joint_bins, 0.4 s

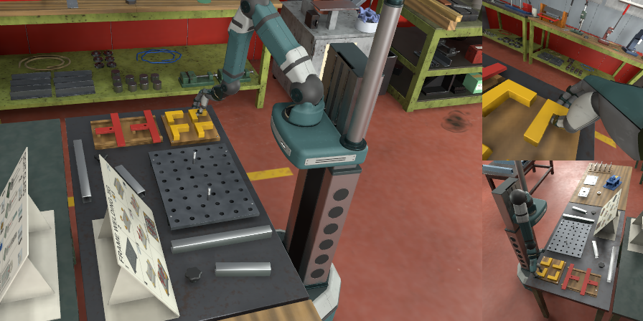R joints 58 46 128 -37 36, 345 -399 35, 40 3 -92, 7 -100 0, 18, tips 15 31 124, 23 64 125, 7 64 125. Torso joints 696. Base. Camera 735 1362 1196, -26 -75 -61, -96 25 10

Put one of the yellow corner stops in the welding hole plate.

127 107 133 143 129 9 128 128 128 128 128 128 128 128 128 128 128 128 128
